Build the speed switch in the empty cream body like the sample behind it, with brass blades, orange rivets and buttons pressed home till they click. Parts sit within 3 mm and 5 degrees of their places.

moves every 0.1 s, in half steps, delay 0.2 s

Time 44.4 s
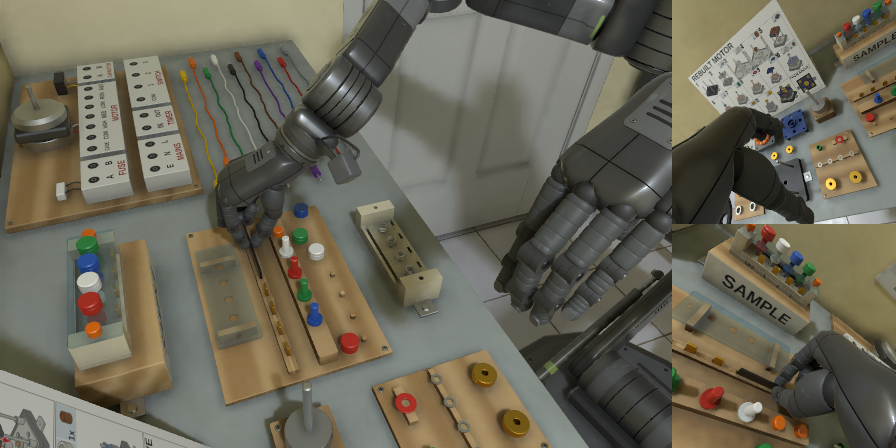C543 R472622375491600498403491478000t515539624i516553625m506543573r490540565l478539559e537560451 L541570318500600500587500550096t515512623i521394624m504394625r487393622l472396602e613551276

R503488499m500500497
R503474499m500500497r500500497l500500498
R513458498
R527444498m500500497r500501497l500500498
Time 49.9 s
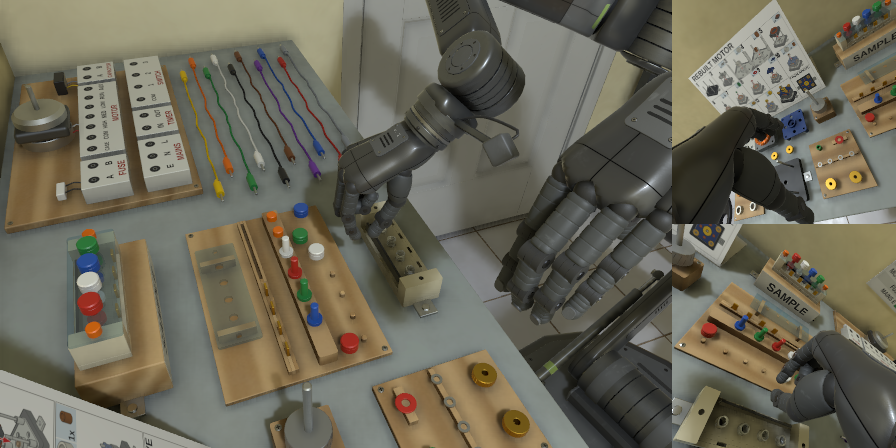C543 R506611369491600498403491477001t515536624i516559625m507544574r490540566l479539559e539553454 L542569318500600500587500550096t515512623i521394624m504394625r487393622l472396602e613551276

R406514458
R419532464
R442546472
R468550483
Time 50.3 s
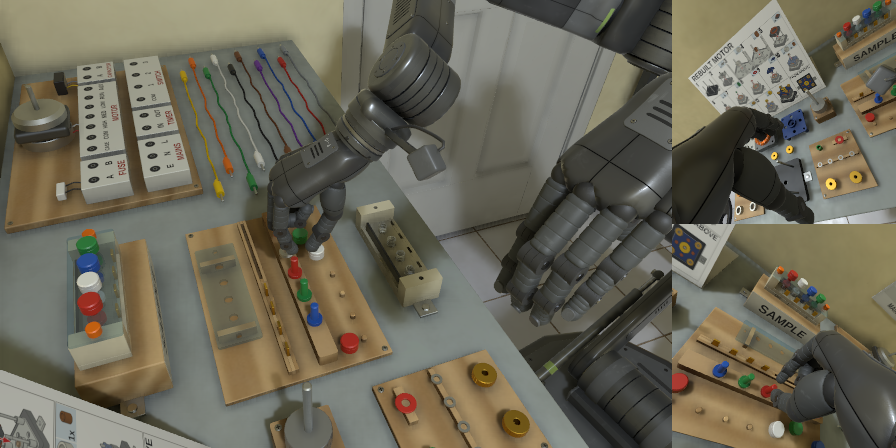C543 R487611360492600498403492477001t515536624i516559625m507544574r490540566l478539560e536553443 L542570318500600500587500550096t515512623i521394624m504394625r487393622l472396602e613551276

R490544494
R501530498
hold
R502502501
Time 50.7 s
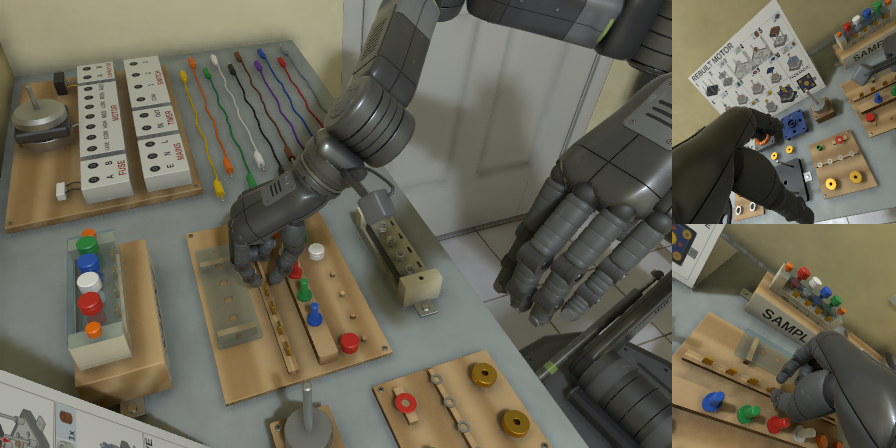C543 R479620356491600498403491477001t515536624i516559625m507544574r490540566l478539560e534558437 L541570318500600500587500550096t515512623i521394624m504394625r487393622l472396602e613551276

hold
hold
Rt500501500i500498500
Rt500504500i500496500
Ri500496500
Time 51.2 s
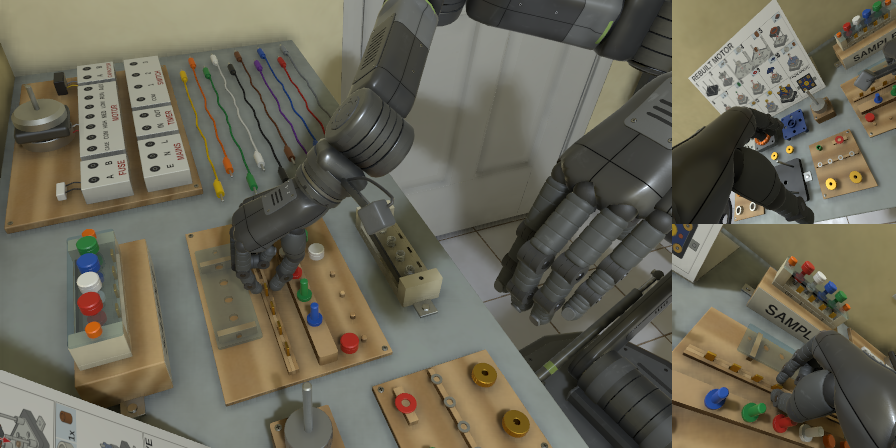C543 R479622356491600498403491477001t515536624i516559625m507544574r490540566l478539560e534559437 L542569318500600500587500550096t515512623i521394624m504394625r487393622l472396602e613551276

Ri500495500
Rt500503500i500495500
Rt500502500i500497500
Rt501503499i501496498r500500499
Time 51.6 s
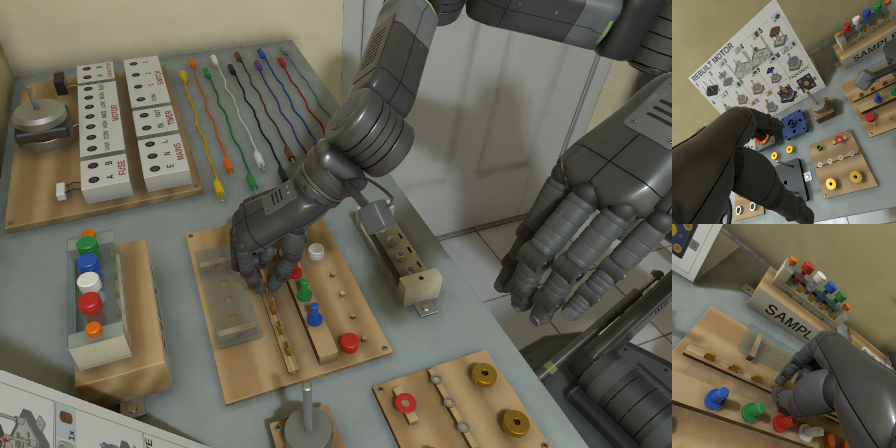C543 R479622356491600498403491477000t515539624i516555626m507544574r490540566l478539560e534559437 L542570318500600500587500550096t515512623i521394624m504394625r487393622l472396602e613551276

Rt501506498i501493497m500500497r500500497l501500498
Rt501507497i501494497
Rt501511497i501494498m500500497r500500497l501501497
R503494499t501510497m500500497r500500497l501500497
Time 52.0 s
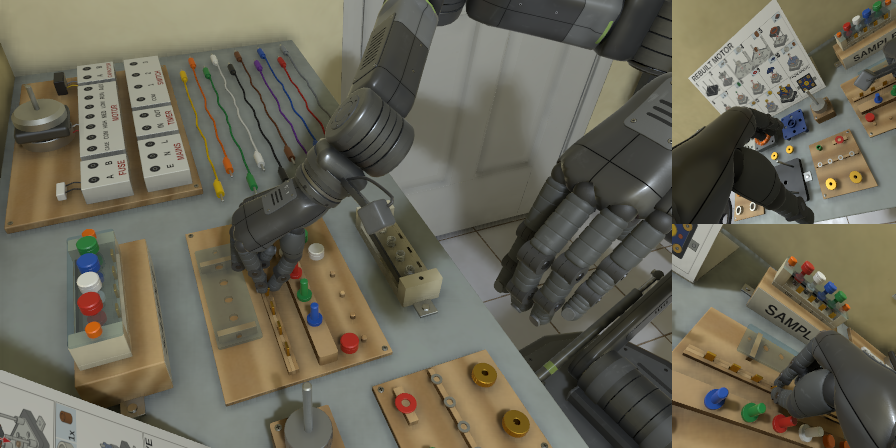C543 R479622356491600498403491477000t515538625i517551625m507544572r490540564l479539558e534559437 L542570318500600500587500550096t515512623i521394624m504394625r487393622l472396602e613551276

R503480499m500500497
R506464501m500500497r500500497l500500498
R519444511
R538432525m500500497r500501498l500501498
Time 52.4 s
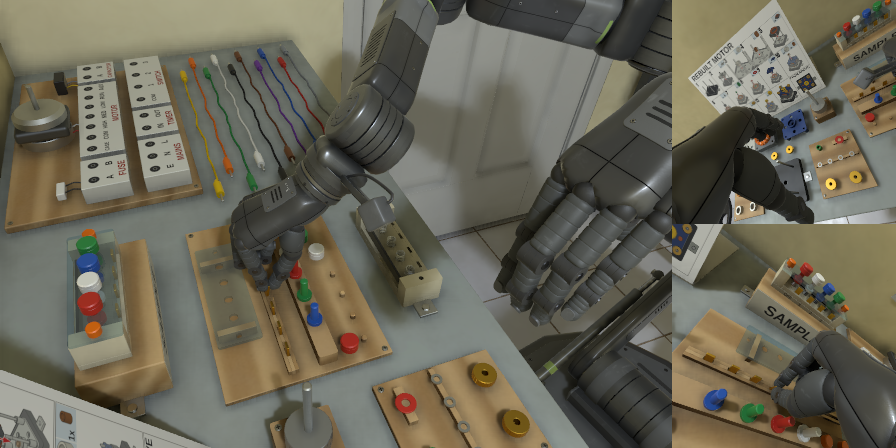C543 R479620356491600498403491477000t515538625i517551625m507544568r490540561l479539555e534558437 L541570318500600500587500550096t515512623i521394624m504394625r487393622l472396602e613551276

R562440544e519466558
R583458561
R595482571i501495498m500501499r500501498l500501499
R599498573
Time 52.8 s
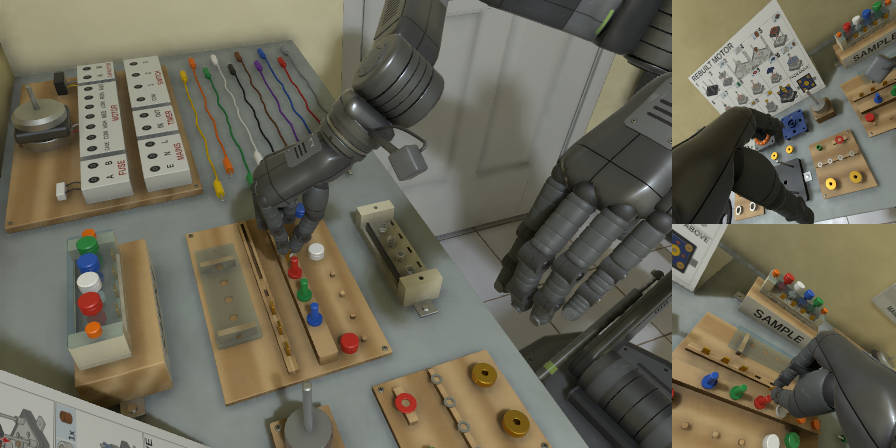C543 R487609363491600497403490477000t515538625i517551625m507544565r490541559l479540553e536553444 L542569318500600500587500550096t515512623i521394624m504394625r487393622l472396602e613550276

R598512570
R596520569
R589528562e530516562
R577530555e528516551
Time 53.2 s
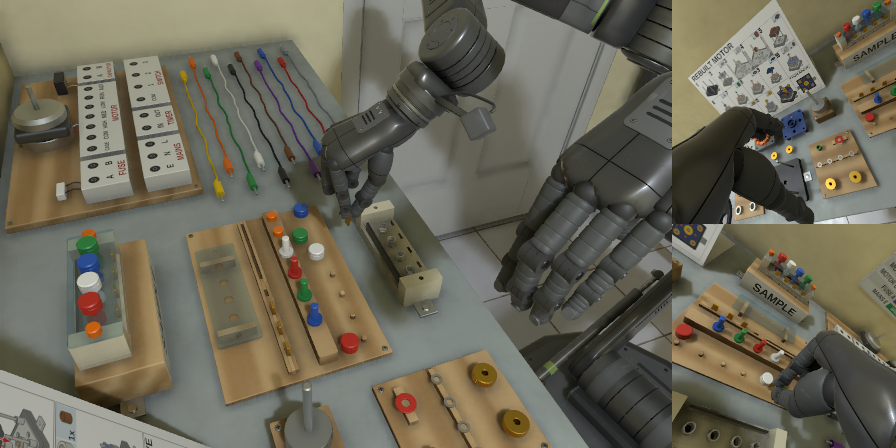C543 R506609377490600497403490477000t515538625i517551625m507545565r490541557l478541552e542553461 L541570318500600500587500550096t515512623i521394624m504394625r487393622l472396602e613550276

R555532537e517520534
R533530522
R517520510
hold
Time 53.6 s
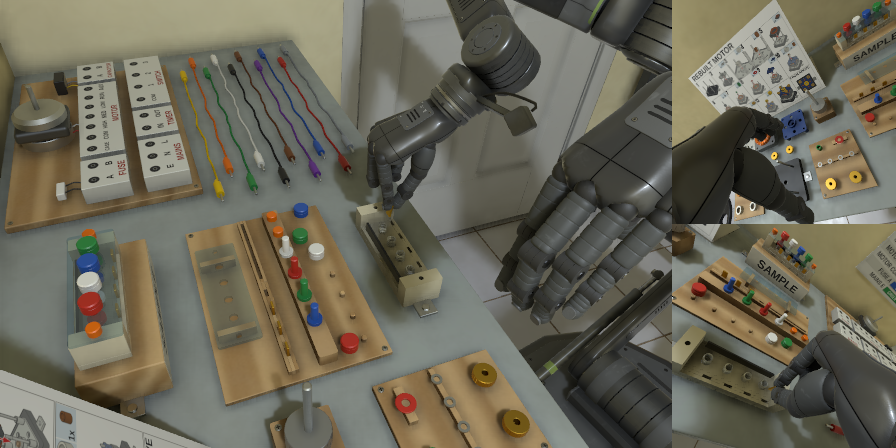C543 R519615387491600497403490477000t515538625i517551625m507545565r490541557l478541552e547557472 L542569318500600500587500550096t515512623i521394624m504394625r487393622l472396602e613551276

R504500500
Rt502510497i500496499r499501500
hold
R501500498502500497500
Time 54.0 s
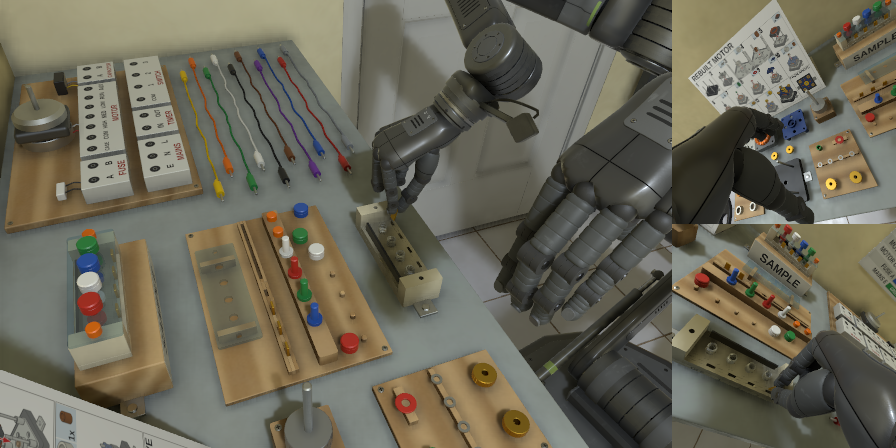C543 R520617388491600498403491477000t515538625i517551625m507545565r490541557l478541552e547559473 L542569318500600500587500550096t515512623i521394624m504394625r487393622l472396602e613551276

R498502499505498491500
R498504499503498490500
R499504497501498494500
R501506498
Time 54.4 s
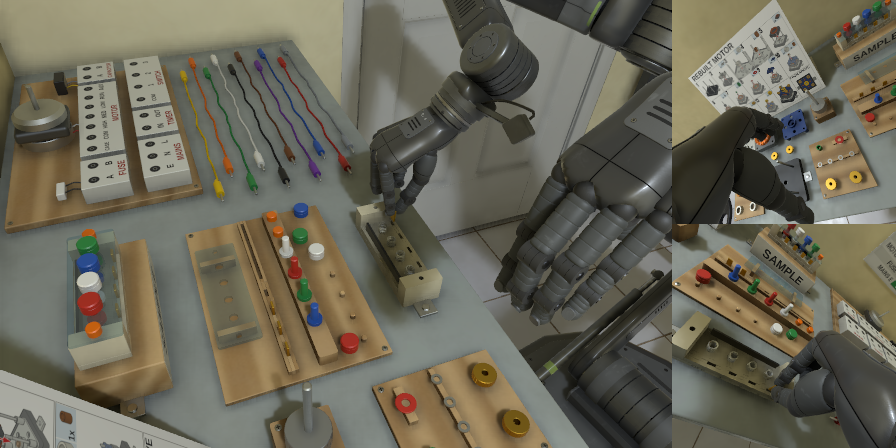C543 R519618388495600500403495476000t515539624i516552626m507545565r490542558l478541552e547558473 L542569318500600500587500550096t515512623i521394624m504394625r487393622l472396602e613551276

R503504499
R503504499
R503504499
R503504499
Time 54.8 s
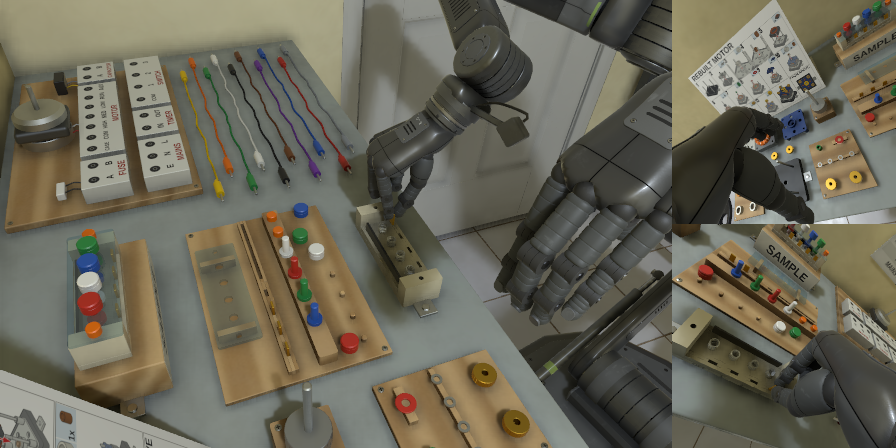C543 R519619388497600500403497476000t515539624i516553626m507545565r490542558l478541552e547559472 L542570318500600500587500550096t515512623i521394624m504394625r487393622l472396602e613551276

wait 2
R503498499
hold
Rt501507498i501495498
Rt500502499i500498499
Rt500499500i500501500
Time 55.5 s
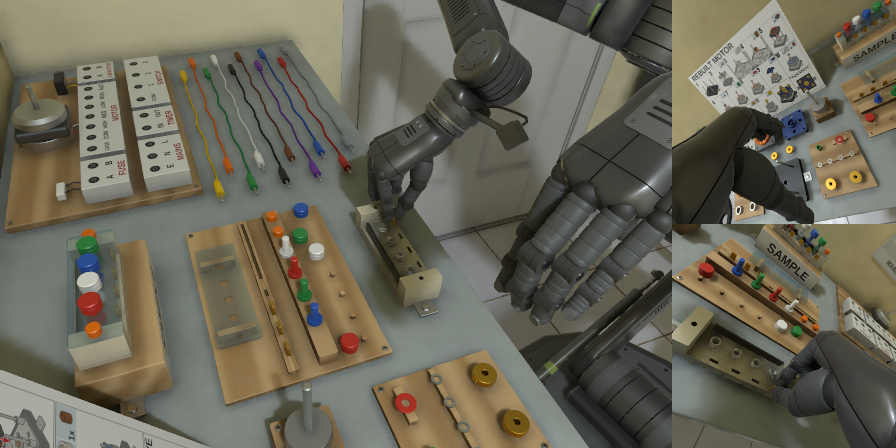C543 R519621388496600500403496476000t515539624i516553626m507545565r490542558l478541552e547559472 L542569318500600500587500550096t515512623i521394624m504394625r487393622l472396602e613551276

Rt500499500
Rt500499500i499504501
Rt500499500i499505501
Rt501497499i499509500m500500502r500499501l500500501
